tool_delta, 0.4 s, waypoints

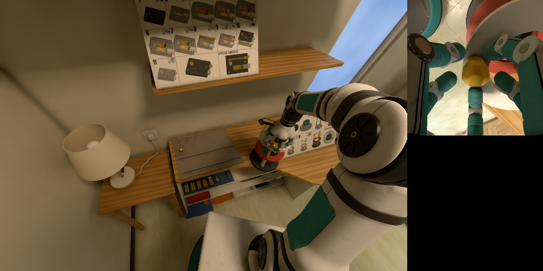R 352 580 449, 0 100 0, 97 0 23, 45, tips 0 -30 146, 29 -9 147, 18 25 147, -17 25 146, -28 -9 146. Camera 817, 0 75 66, 100 0 0

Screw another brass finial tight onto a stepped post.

R500500500500500404501t500500500i501500500m500500500r499500500l499500501
